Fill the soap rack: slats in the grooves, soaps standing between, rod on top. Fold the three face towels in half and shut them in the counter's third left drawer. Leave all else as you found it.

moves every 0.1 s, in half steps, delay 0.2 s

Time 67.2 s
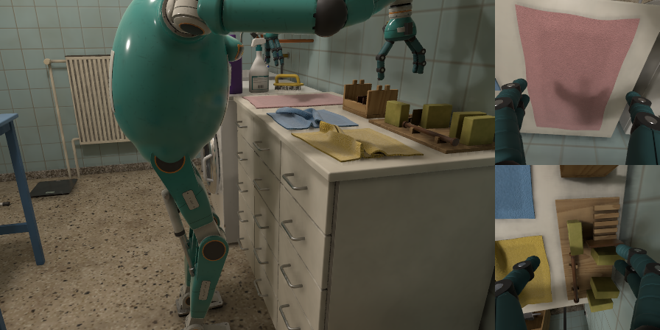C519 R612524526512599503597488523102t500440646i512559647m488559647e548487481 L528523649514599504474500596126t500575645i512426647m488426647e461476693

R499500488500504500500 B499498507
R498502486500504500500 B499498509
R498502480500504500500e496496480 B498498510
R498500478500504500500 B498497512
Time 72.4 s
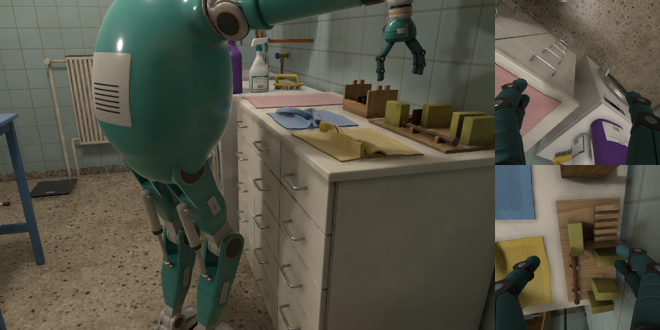C519 R611525525512599503597488523102t500440646i512559647m488559647e567472460 L458523653509599511423500564126t500575645i512426647m488426647e379476651

E418494
E421494
E445496
hold
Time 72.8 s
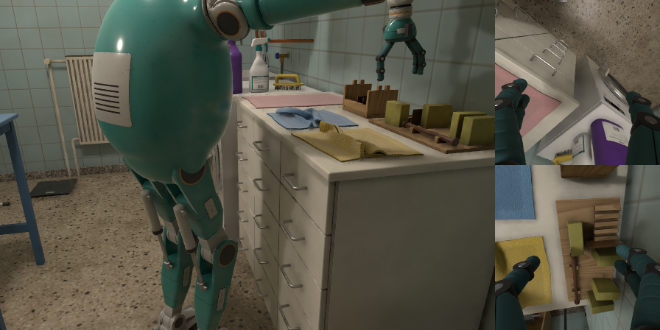C519 R611525525512599503597488522102t500440646i512559647m488559647e567472460 L458523653509599511423500564126t500575645i512426647m488426647e379476651

hold
hold
hold
hold
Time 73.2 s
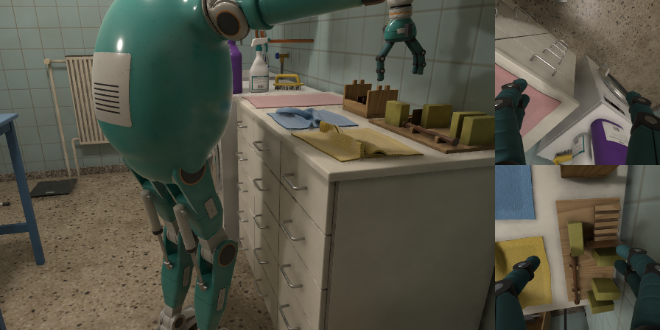C519 R611525525512599503597488523102t500440646i512559647m488559647e567472460 L458523652509599511423500564126t500575645i512426647m488426647e379476651

hold
R520508496500504502500t500503500i500498500m500498500
R543520494499506506500t500504500i500499500m500499500
R553528493497506508500t500508500i500495500m500495500
R555526493497508506500t500501500i500499500m500500499
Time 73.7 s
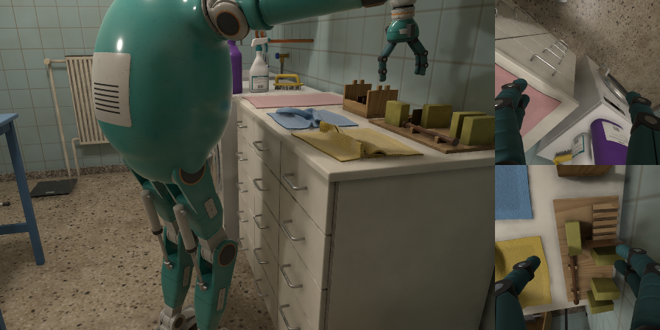C519 R615526525510600503597490520099t500442646i512558647m488558647e568475462 L458523652510599511423500564126t500575645i512426647m488426647e379476651

R553524493497508506500t500504500i500496500m500496500
R549526493497506506500t500498500i500500499m500500499
R540530498500504504500t500502500i500496500m500496500
R530534499500504504500t500498500i500501500m500501500
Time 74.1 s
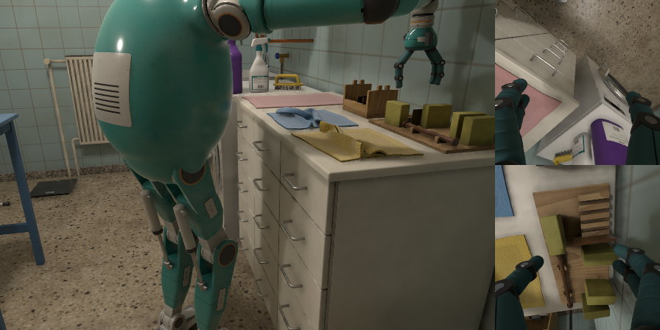C519 R627532523504600501599496515092t500446646i512555647m488555647e572483470 L458523652510599511423500564126t500575645i512426647m488426647e379476651

R522534500
R520534500498504502500
R522534500
R520532500500502502500
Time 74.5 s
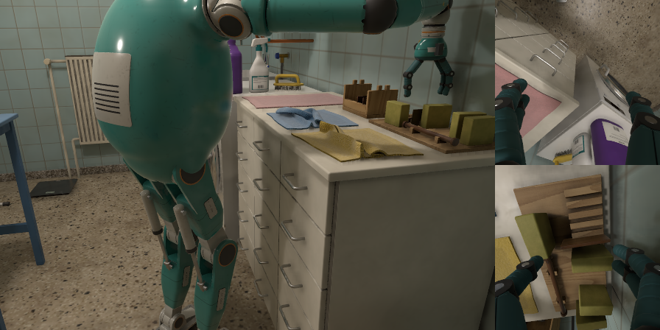C519 R632538523502600501599498513093t500445646i512555647m488555647e574486474 L458523652509599511423500564126t500575645i512426647m488426647e379476651

R512522499
hold
R502508500t500501500
hold
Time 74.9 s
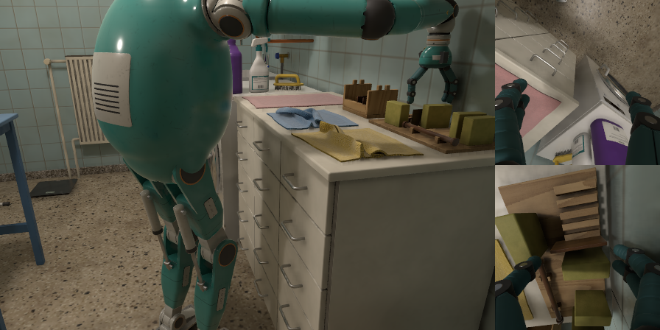C519 R635543523500600501599500512096t500442645i512555647m488556647e575490479 L458523653510599511423500564126t500575645i512426647m488426647e379475651

R500506500t500502500
R494500501500496498500
R488494501500490498500
R488494503500484498500t500502501
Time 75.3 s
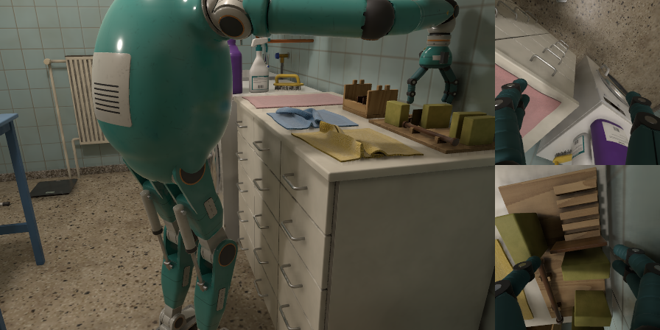C519 R634543523499600500599501513095t500443645i512555647m488556647e575490479 L458523652509599511423500564126t500575645i512426647m488426647e379476651

R491496507500478498500t500501500
R495500510500474500500t500499500
R497500510500476500500t500499500
R497500506500484500500
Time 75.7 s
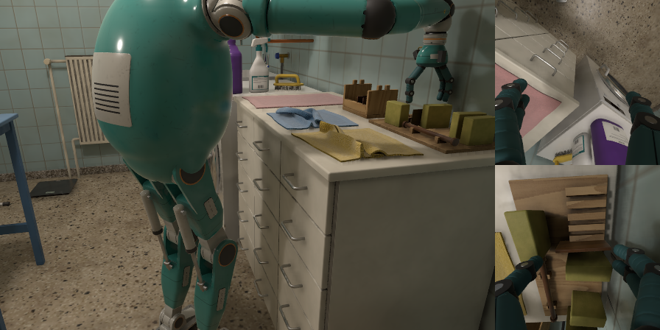C519 R633542524500600500596500528094t500444646i512555647m488556647e574489478 L458523652510599511423500564126t500575645i512426647m488426647e379476651

hold
hold
hold
Rt500506500i500505500m500505500
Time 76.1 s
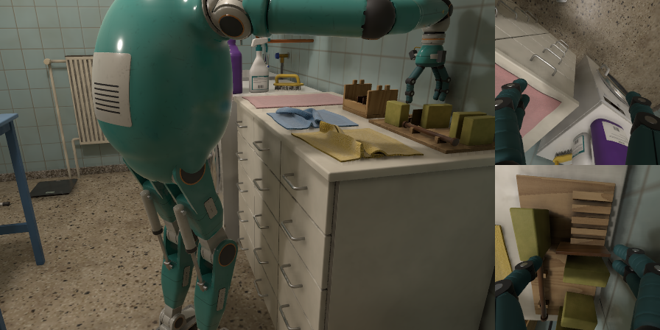C519 R632542525500600500594500535095t500443646i512555647m488556647e574489478 L458523652510599511423500564126t500575645i512426647m488426647e379476651

hold
Rt500506500i500505500
Rt500505500m500504500
hold
Rt500503500m500502500
hold
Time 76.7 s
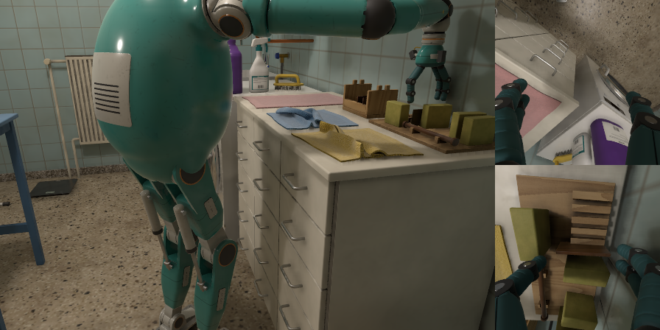C519 R632542525500600500594500534093t500452646i512560647m488562647e574489478 L458523652509599511423500564126t500575645i512426647m488426647e379476651

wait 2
R502506502
R502512502
R502514502500502500500
R502512502
R502512502
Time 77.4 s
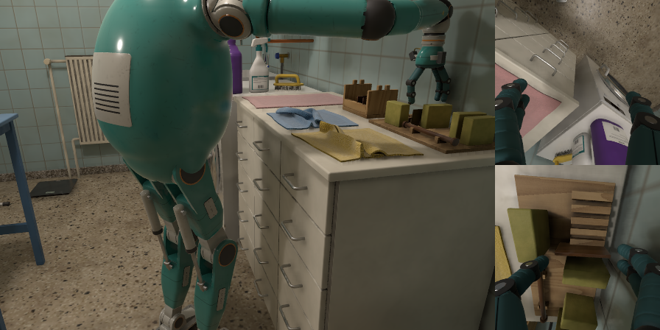C519 R632544525500600500594500534092t500452646i512561647m488562647e575490479 L458523652509599511423500564126t500575645i512426647m488426647e379476651

R500512500
R500512500
R500512500t500502499
R500512500t500501499
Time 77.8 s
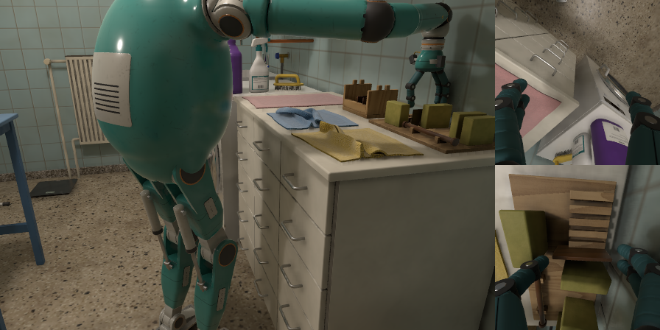C519 R633546525500600500594500534092t500453646i512561647m488562647e574491479 L458523652510599511423500564126t500575645i512426647m488426647e379476651

R500512500t500500499
R500510500t500500499
R500510500t500500499
R500508500t500501499
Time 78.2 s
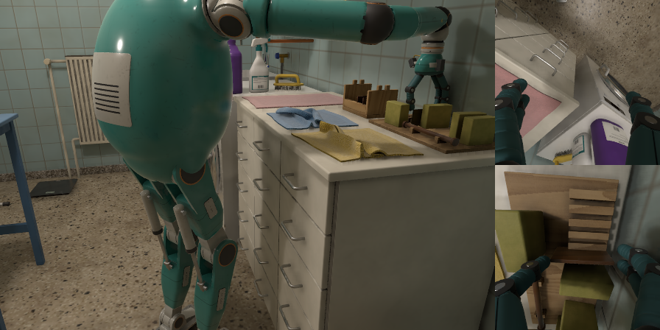C519 R633548526500600500594500534090t500454645i512561647m488562647e574492479 L458523652509599511423500564126t500575645i512426647m488426647e379476651

Rt500501499
Rt500502500
Rt500502501
Rt500502502
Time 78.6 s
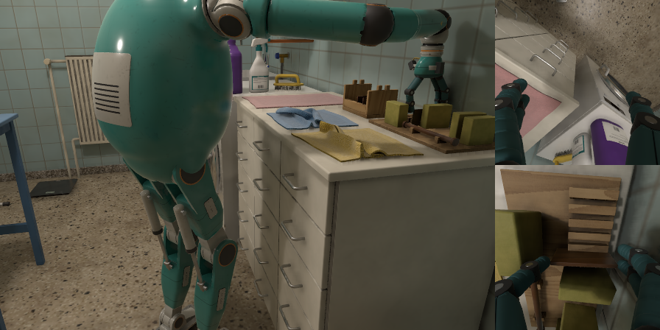C519 R633550525500600500594500534090t500455644i512561647m488562647e574493479 L458523652509599511423500564126t500575645i512426647m488426647e379476651

hold
Rt500500502m500499500
R500504500t500499501m500498500
R500506500t500498500
Rt500498499m500497500
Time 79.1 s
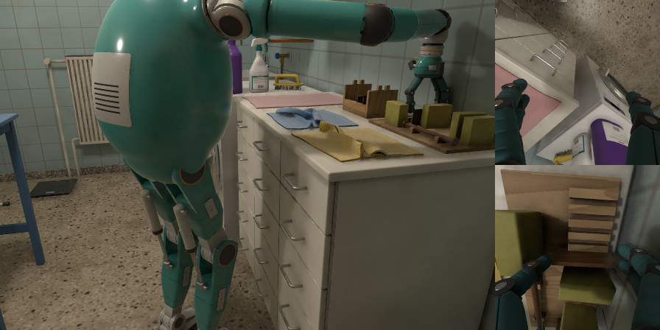C519 R633550526500600500594500534089t500456646i512561647m488563647e574493479 L458523652509599511423500564126t500575645i512426647m488426647e379476651

Rt500496498
Rt500495498
Rt500495498m500500501
Rt500500499m500502500
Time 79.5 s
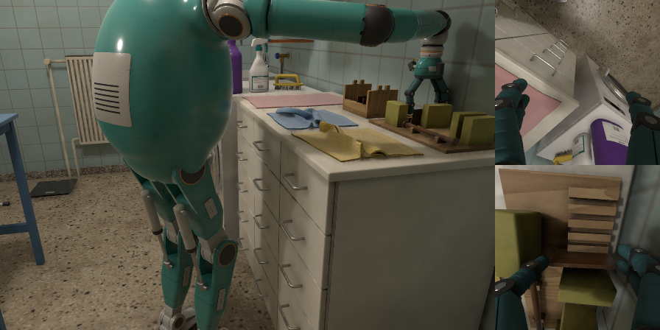C519 R633551526500600500594500534090t500453645i512561647m488561646e574493479 L458523652509599511423500564126t500575645i512426647m488426647e379476651

Rt500502501
Rt500503502
Rt500506501m500496500
hold
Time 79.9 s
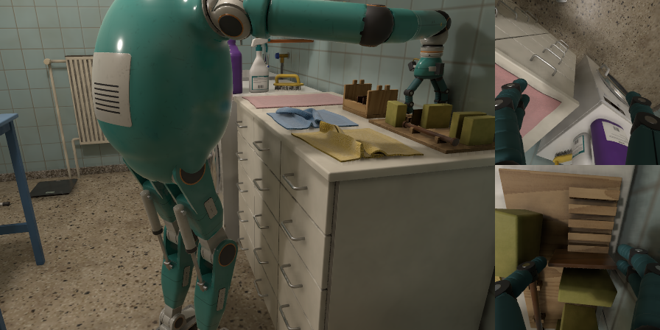C519 R633551526500600500594500534093t500451644i512561647m488562647e574493479 L458523652509599511423500564126t500575645i512426647m488426647e379476651

Rm500495500
Rt500506499m500494500
Rt500507500m500493501
Rm500490502
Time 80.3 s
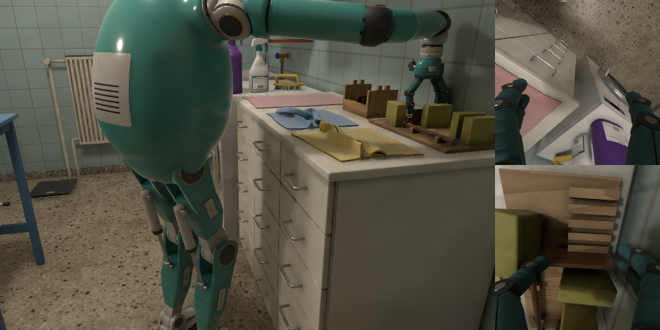C519 R633551526500600500594500534089t500455645i512561647m488560646e574493479 L458523652509599511423500564126t500575645i512426647m488426647e379476651

Rt500506500
hold
hold
hold
R500492500
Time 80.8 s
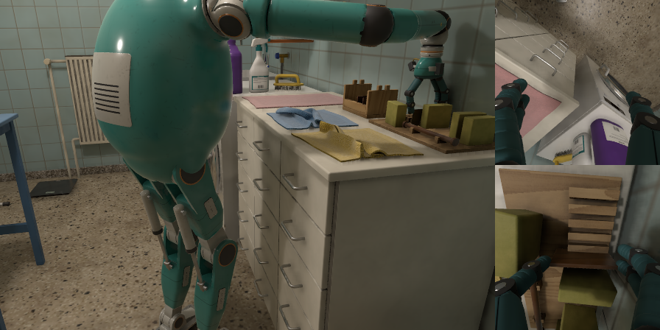C519 R633551526500600500594500534087t500456645i512561647m488560647e574493479 L458523652509599511423500564126t500575645i512426647m488426647e379476651

R500482498
R500476500
R500478500
R500480500
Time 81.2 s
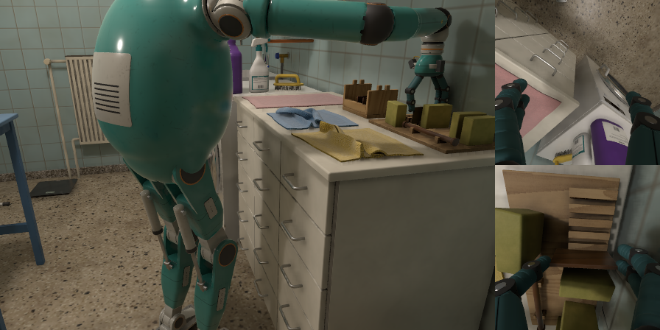C519 R633548525500600500594500533087t500456645i512561647m488560647e574492479 L458523652509599511423500564126t500575645i512426647m488426647e379476651

R500482500
R500488500
hold
hold
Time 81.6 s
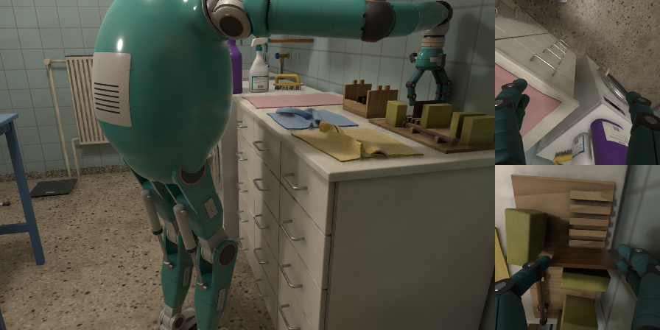C519 R633544525500600500594500534087t500456645i512561647m488560647e575491479 L458523652509599511423500564126t500575645i512426647m488426647e379476651

hold
R494476503
R489450505
R487438505
R485444509
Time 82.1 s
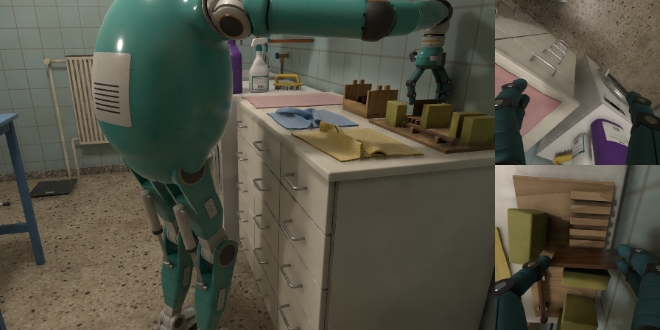C519 R632542526500600500594500534087t500456645i512561647m488560647e575490479 L458523652509599511423500564126t500575645i512426647m488426647e379476651

R479450526
R472456546e504482518
R468458557
R468460557
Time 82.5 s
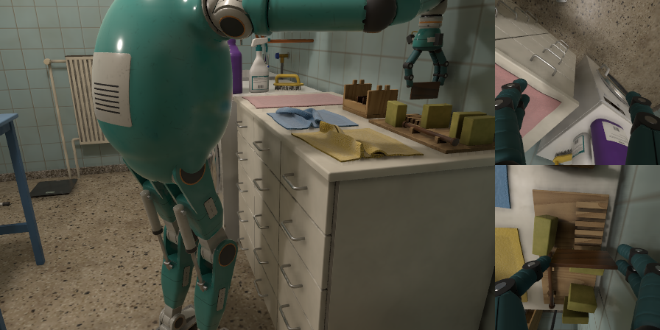C519 R629530528500600500594500534087t500456645i512561647m488560647e575485479 L458523652509599511423500564126t500575645i512426647m488426647e379476651

R469476567
R469492577
R468498583e505500555
R468498583e503490555
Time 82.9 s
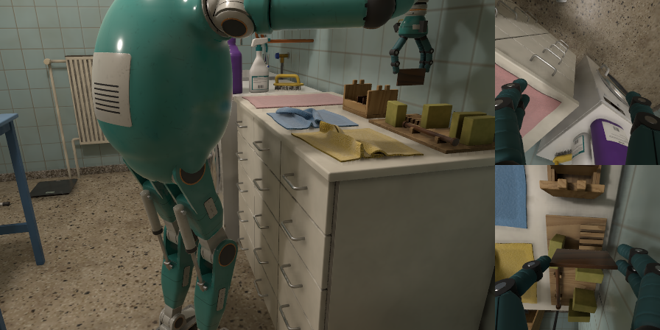C519 R622522541500600500594500534087t500456645i512561647m488560647e576483486 L458523652509599511423500564126t500575645i512426647m488426647e379476651

R470496584
R470498582
R468500581
R468498581
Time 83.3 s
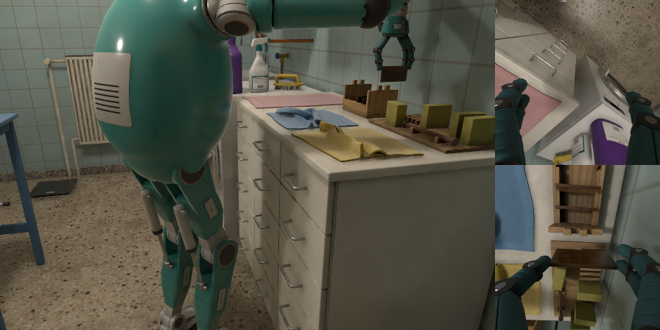C519 R615522561500600500594500534087t500456645i512561647m488560647e577483502 L458523652509599511423500564126t500575645i512426647m488426647e379475651

R473502578
R473506574
R475508572
R475510568
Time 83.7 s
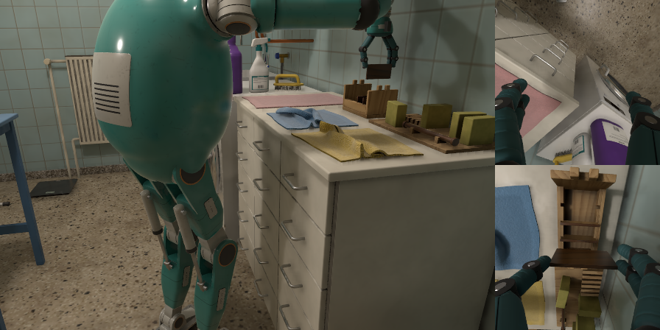C519 R610522576500600500594500534087t500456645i512561647m488560647e576484513 L458523653509599511423500564126t500575645i512426647m488426647e379476651

R484520547502500498500
R492530525
R499534512
R499536510500500500500
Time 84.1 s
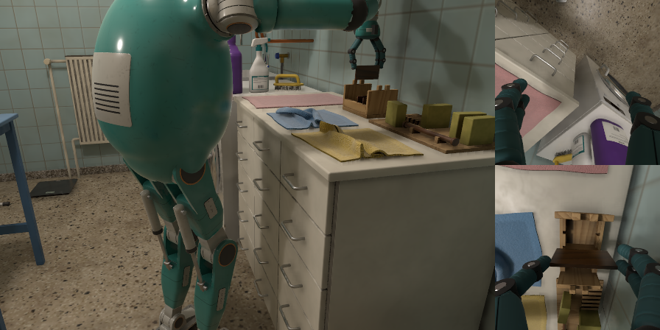C519 R605525590500600500594500534087t500456645i512561647m488560647e573484525 L458523653509599511423500564126t500575645i512426647m488426647e379476651

R499532506
R500528504
R500526500
R500528498
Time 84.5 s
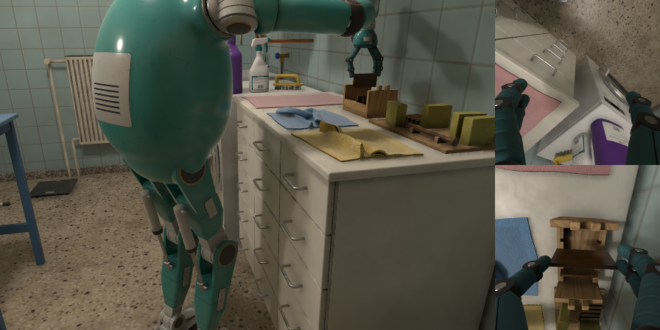C519 R605532592500600500594500533087t500456645i512561647m488560647e572488527 L458523652509599511423500564126t500575645i512426647m488426647e379476651

R500528500
R500526500
R500516500
hold
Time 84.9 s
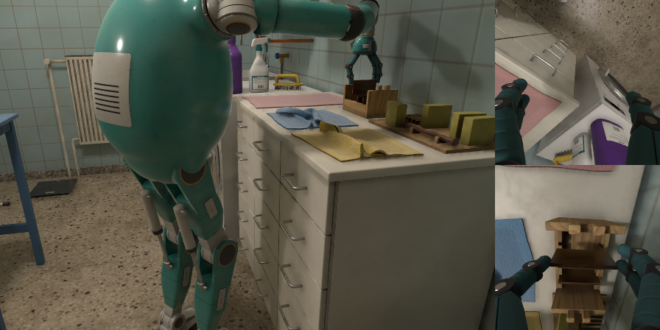C519 R605539592500600501594500534087t500456645i512561647m488560647e572492526 L458523652509599511423500564126t500575645i512426647m488426647e379476651

hold
hold
R500506500
R500512502
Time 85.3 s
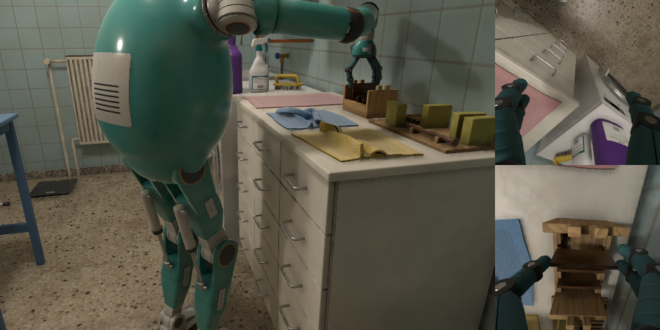C519 R605540592500600501594500533087t500456645i512561647m488560647e572492526 L458523652510599511423500564126t500575645i512426647m488426647e379475651

R498514502
R498512504
R500508502
R500504500
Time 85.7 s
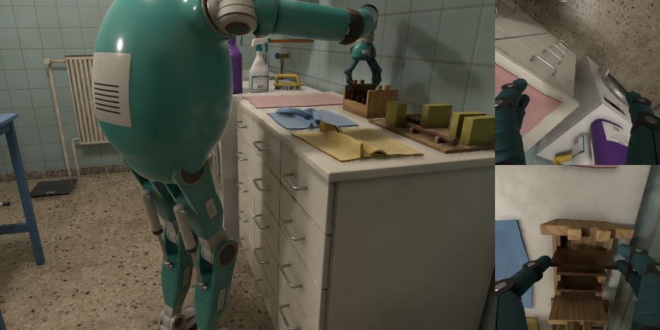C519 R605542593500600501594500533087t500456645i512561647m488560647e571493526 L458523653509599511423500564126t500575645i512426647m488426647e379476651

hold
hold
R500502500
R500504500
R500504500500498500500
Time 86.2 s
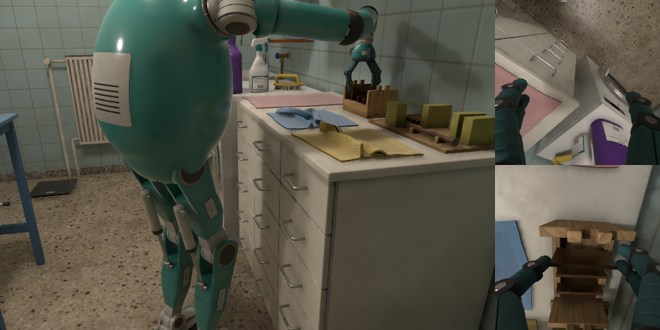C519 R605543593500600501594500533087t500456645i512561647m488560647e571494526 L458523652509599511423500564126t500575645i512426647m488426647e379476651

R500506500
R500510500
R500512500
R500510500e502498500
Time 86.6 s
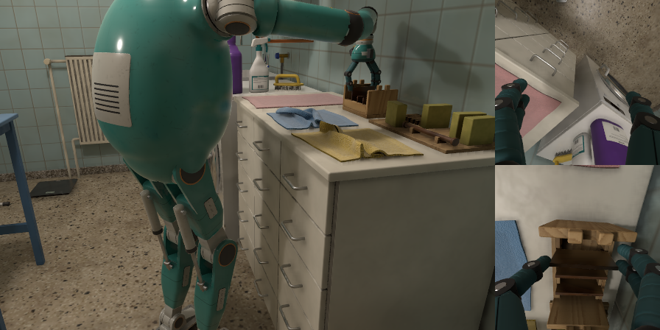C519 R604544593500600501594499534088t500456645i512561647m488560647e571494526 L458523652510599511423500564126t500575645i512426647m488426647e379475651

R500508500
R500504500500500500500
hold
hold
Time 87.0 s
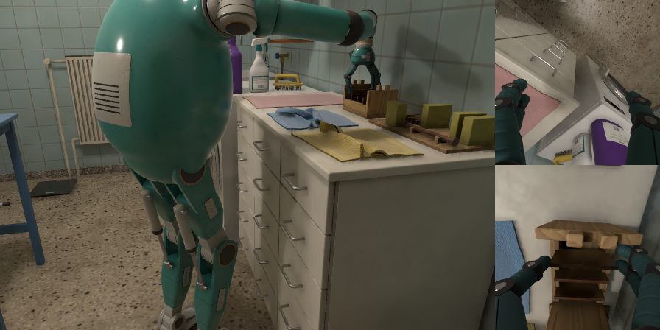C519 R604546593500600500594500534088t500456645i512561647m488560647e571494526 L458523652510599511423500564126t500575645i512426647m488426647e379476651

R500504500
R500508500
R500512500
R500510500
R500510500
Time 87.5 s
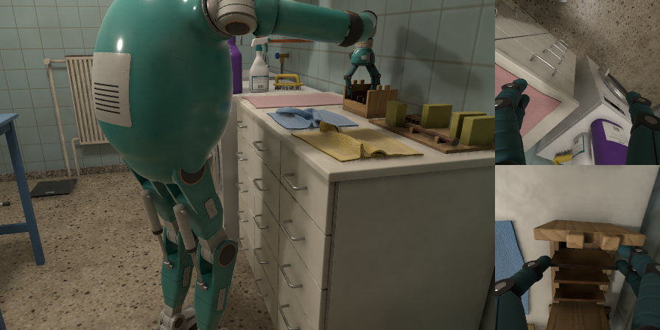C519 R604547593500600500594500534088t500456645i512561647m488560647e571495526 L458523652509599511423500564126t500575645i512426647m488426647e379476651

R500510500
R500510500
R500510500
hold
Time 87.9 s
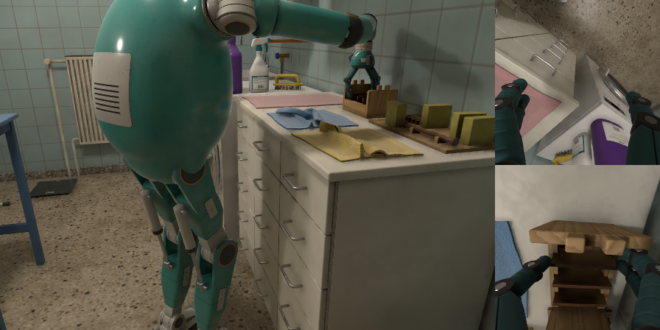C519 R604549593500600500594500534087t500456645i512561647m488560647e571496526 L458523652509599511423500564126t500575645i512426647m488426647e379476651

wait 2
Rt500503500m500498500
Rt500499500m500499500
Rt500498500i500502500m500501500
Rt500497500i500503500m500502500
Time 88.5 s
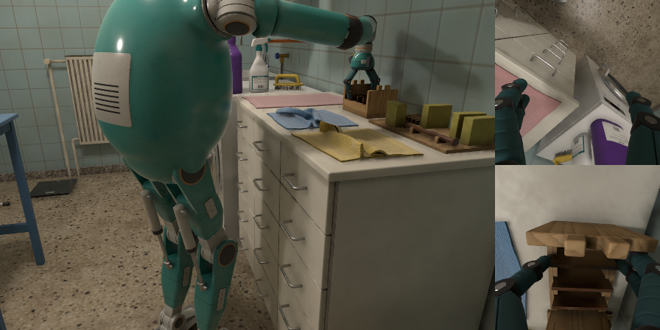C519 R604550593500600500594500534089t500455645i512561647m488561646e571496526 L458523652509599511423500564126t500575645i512426647m488426647e379476651

Rt500496500i500505500m500504500
Rt500488501i500506500m500506500
Rt500487501i500502500m500503500
Rt500486501i500498500m500499501
Rt500491500i500497500
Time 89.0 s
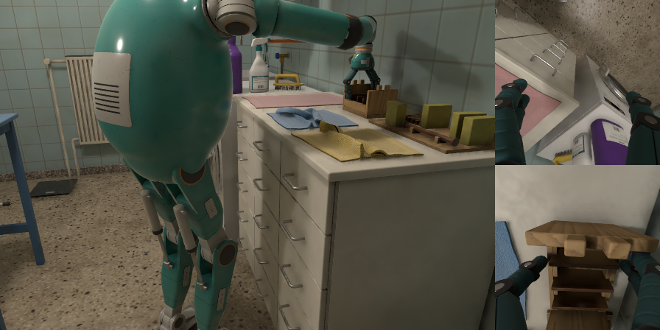C519 R604551593500600500594500534105t500445646i512567647m488567646e571497526 L458523652510599511423500564126t500575645i512426647m488426647e379476651

Rm500497500
Rt500497500
hold
Rt500499500
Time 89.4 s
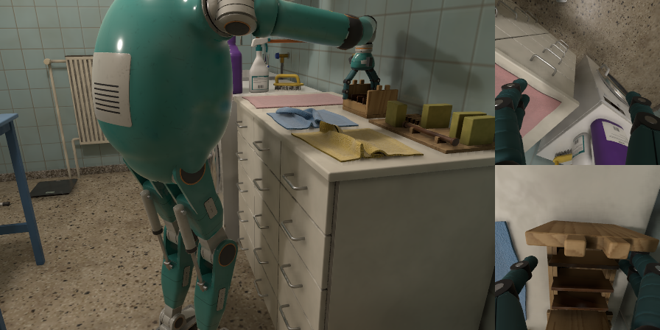C519 R604551593500600500594500534111t500436646i512564647m488564647e571497526 L458523652510599511423500564126t500575645i512426647m488426647e379476651

hold
hold
hold
hold
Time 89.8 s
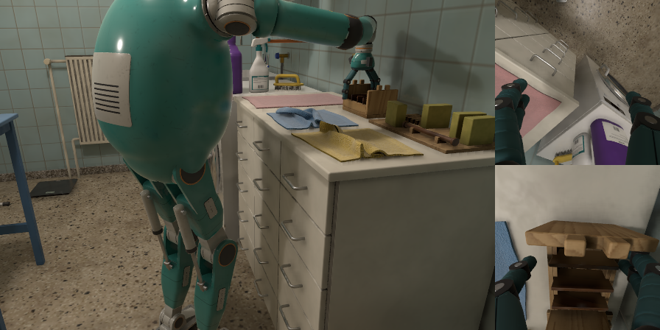C519 R604551593500600500594500534111t500435646i512564647m488563646e571496526 L458523652509599511423500564126t500575645i512426647m488426647e379476651

hold
R500478500
R500456500
R500446500
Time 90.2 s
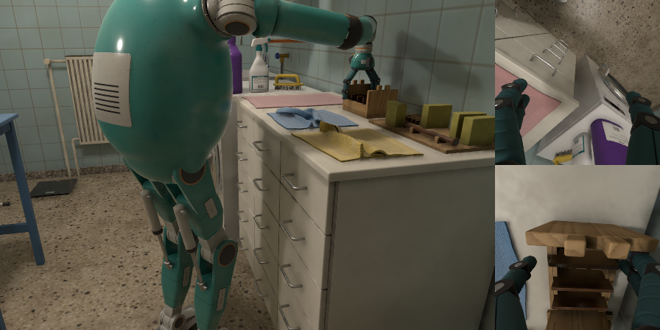C519 R604550593500600500594500534111t500435646i512564647m488564646e571496526 L458523652509599511423500564126t500575645i512426647m488426647e379476651

R500450498
R500448498
R500450498
R500470498
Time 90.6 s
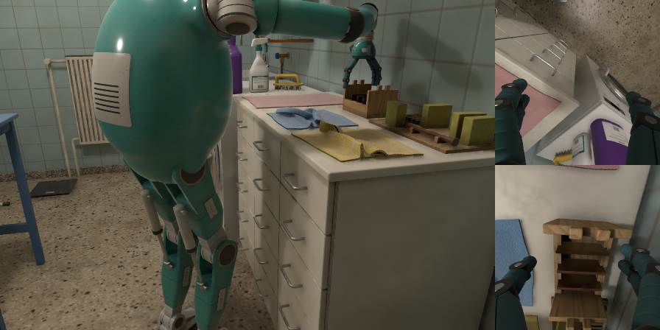C519 R604539593500600500594500534111t500435646i512564647m488564646e572492526 L458523652509599511423500564126t500575645i512426647m488426647e379475651

hold
R500500500
hold
R500498498500498500500t500504499i500497499m500495500
R502490478500486500500t500505499i500496499
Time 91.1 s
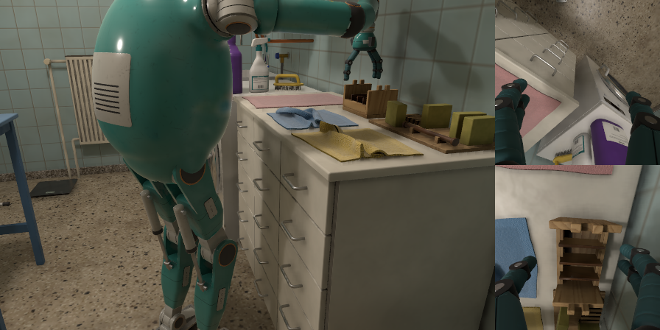C519 R604534592500600500594500534111t500435646i512564647m488564646e572489527 L458523652509599511423500564126t500575645i512426647m488426647e379476651

R506482456500472500500i500496499m500495500
R507478444500466500500t500503500i500495500m500495500
R507480444500464500500i500495500
R507488444498466500500t500502500
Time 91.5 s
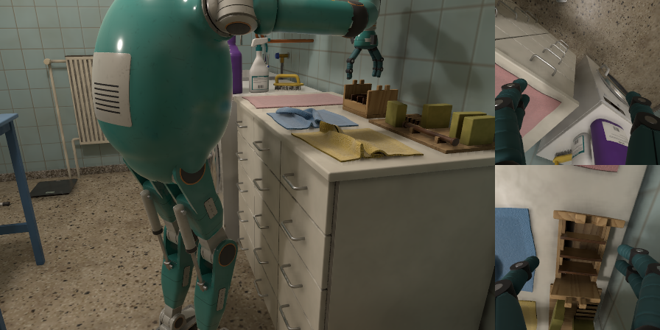C519 R605531586500600501588499547102t500440645i512559646m488559646e574488519 L458523653510599511423500564126t500575645i512426647m488426647e379475651

R509496445498468500500t500503500e511490445
R509500445500468502500t500501501i500497501m500497501
R509500445500468502500t500505501i500494501m500494501
R509500445500470500500t500501500i500499500m500498500
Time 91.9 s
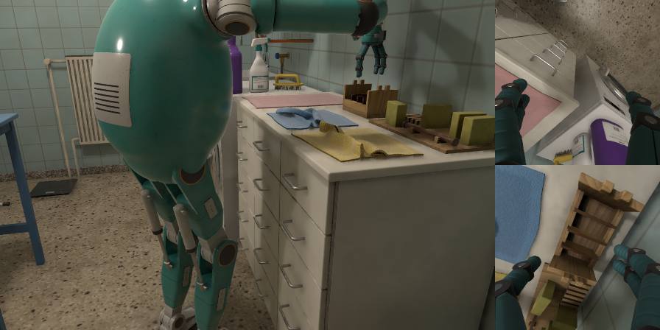C519 R606529576501600500576499565096t500442645i512555646m488556646e576487510 L458523653510599511423500564126t500575645i512426647m488426647e379476651

R509500445500470500500i500502500m500501500
R509500445500470500500i500503500
R509500445498468500500
R509502443498468500500
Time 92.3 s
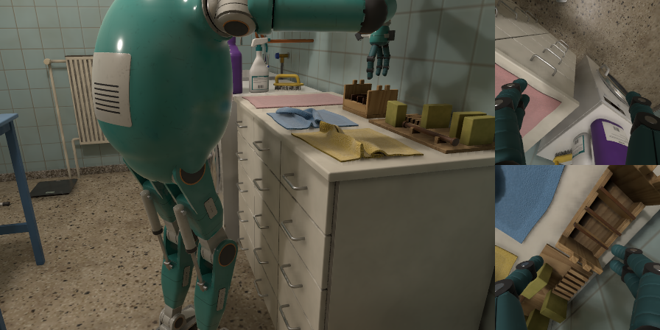C519 R608529564500600501559499581091t500444646i512553647m488553647e577486498 L458523652510599511423500564126t500575645i512426647m488426647e379476651

R509500443500468500500
R509500445500470500500
R509500445500470500500
R509500445498470500500
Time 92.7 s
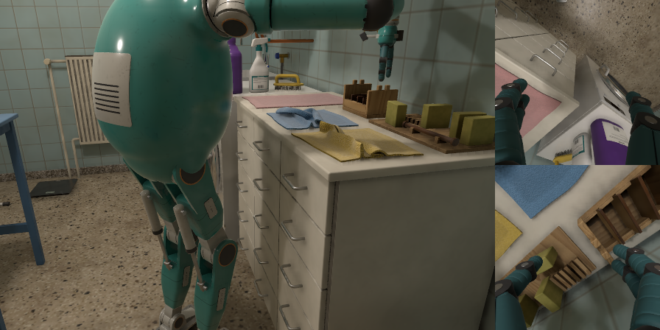C519 R610529552501600500538499593094t500444646i512555647m488554647e576484486 L458523653510599511423500564126t500575645i512426647m488426647e379476651

R509502445498470500500
R507512444500474502500
R507520442500478502500
R507522442500480500500
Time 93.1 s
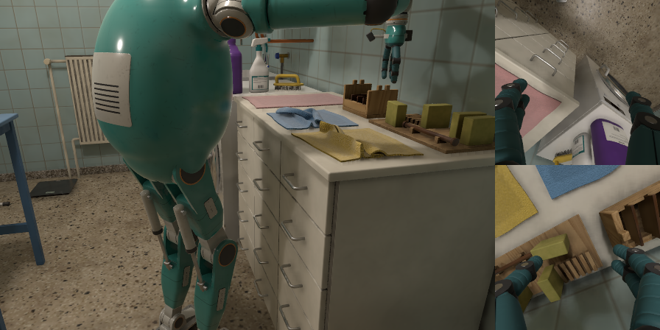C519 R612529538501600500513500599094t500444646i512555647m488554647e573481474 L458523653510599511423500564126t500575645i512426647m488426647e379476651

R507522446500482500500
R505514466500488500500
hold
R500500500
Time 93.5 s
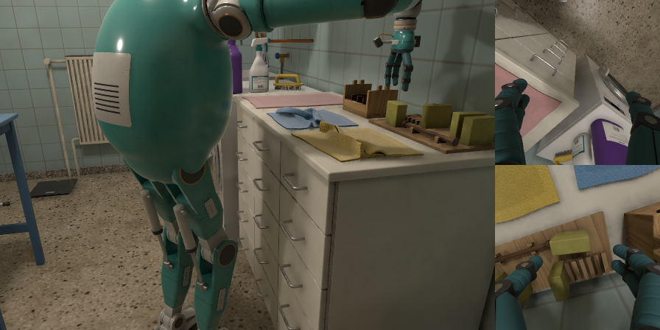C519 R613534527500600500499500600094t500444646i512555647m488554647e570478466 L458523652510599511423500564126t500575645i512426647m488426647e379476651

hold
R500502500
R502518498500506500500
R504534498500510500500
